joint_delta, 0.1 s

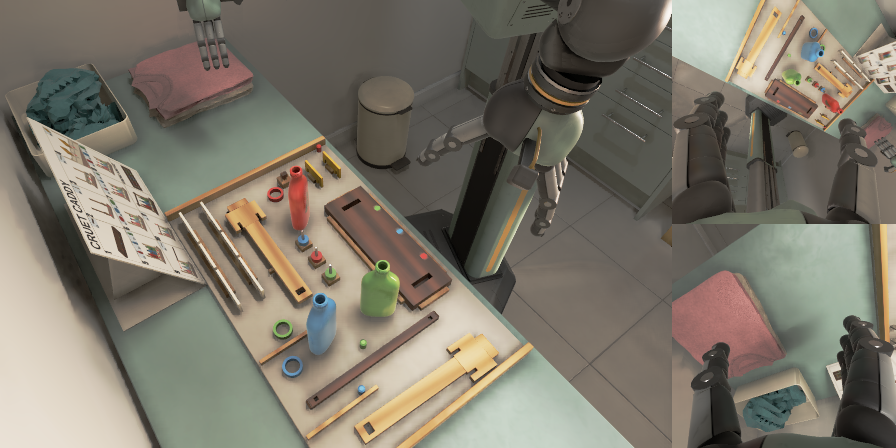R joints 102 33 -124 74 -65 17 42, 627 -299 240, 1 0 -100, 0 100 0, 126, tips 0 -75 145, 23 74 147, 0 74 147, -23 74 147. L joints 32 127 -20 115 -80 42 -114, 326 511 518, 13 -15 -98, 76 -62 19, 126, tips 0 76 145, 23 -74 147, 0 -74 147, -23 -74 147. Torso joints 886. Base. Camera 585 839 949, -14 -58 -80, -97 24 -1

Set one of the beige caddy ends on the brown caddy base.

R501500500500499501500500r500500500 L551436448512505447654500 T499
